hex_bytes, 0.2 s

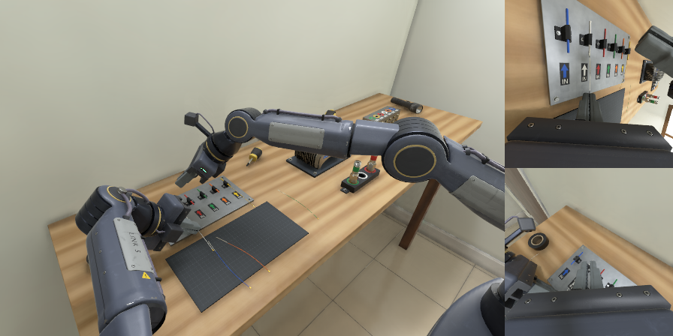R -169 401 535, -70 71 7, 9 0 100, 4. L -134 474 447, 47 71 52, 59 -69 41, 1. Camera 499, 1 56 83, 100 -1 0

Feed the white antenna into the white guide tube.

800800800800800800EF28497FE80787D7CA7E0F5E
